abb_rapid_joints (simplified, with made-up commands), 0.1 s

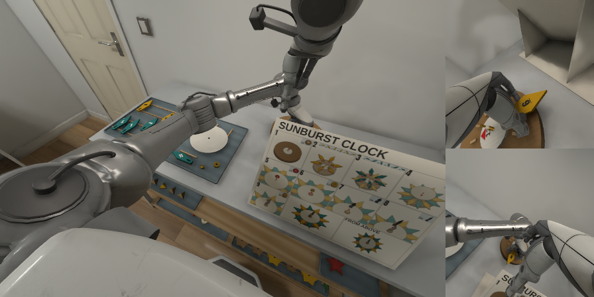R joints 107 37 -65 101 -104 97 -95, 531 54 1181, 0 0 -100, 100 0 0, 104, tips 9 -10 133, 25 112 135, 7 113 135, -11 113 131. L joints 68 22 -48 69 94 -80 -45, 683 -21 905, -10 1 -99, 14 99 0, 16, tips 16 -28 122, 18 -72 124, 7 -48 69, -11 -45 62. Torso joints 706. Base. Head 26 49. Camera 127 35 1401, 58 29 -76, 44 -90 0
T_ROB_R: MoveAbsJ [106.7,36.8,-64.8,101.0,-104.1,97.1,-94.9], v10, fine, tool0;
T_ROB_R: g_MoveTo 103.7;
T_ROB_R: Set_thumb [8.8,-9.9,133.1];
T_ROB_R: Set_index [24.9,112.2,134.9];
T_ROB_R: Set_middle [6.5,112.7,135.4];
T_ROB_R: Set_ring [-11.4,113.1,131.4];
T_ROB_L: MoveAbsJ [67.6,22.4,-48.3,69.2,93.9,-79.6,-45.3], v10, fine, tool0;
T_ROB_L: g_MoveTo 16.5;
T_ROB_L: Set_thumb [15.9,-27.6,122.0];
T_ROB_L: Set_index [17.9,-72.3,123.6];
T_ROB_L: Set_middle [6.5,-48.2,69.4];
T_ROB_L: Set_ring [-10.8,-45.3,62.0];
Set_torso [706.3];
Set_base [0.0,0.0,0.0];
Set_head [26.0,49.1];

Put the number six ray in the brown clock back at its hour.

T_ROB_L: MoveAbsJ [67.9,21.9,-48.5,68.2,93.8,-79.8,-45.5], v40, fine, tool0;
T_ROB_L: g_MoveTo 1.5;
T_ROB_L: Set_thumb [15.9,-32.2,121.0];
T_ROB_L: Set_index [17.9,-68.5,122.2];
T_ROB_L: Set_middle [6.5,-48.2,69.3];
T_ROB_L: Set_ring [-10.8,-44.6,62.1];
